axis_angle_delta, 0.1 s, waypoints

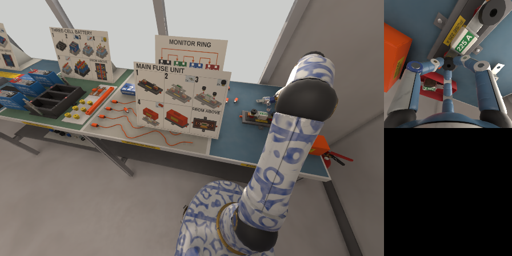R 552 -149 63, -1 -1 -100, 100 7 -1, 20, tips 0 -17 146, 18 10 145, -14 7 146. Base. Camera 13 166 543, 60 13 -79, 21 -98 0

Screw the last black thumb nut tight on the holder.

position: 0.2 0.3 0.1; rotation: 0.02 -0.03 -1.00 16.3; gripper: 0.5; thumb: 0.0 1.9 -1.0; index: -2.3 -1.2 -1.4; middle: 2.2 -1.1 -1.5
base: 0.0 0.0 0.0
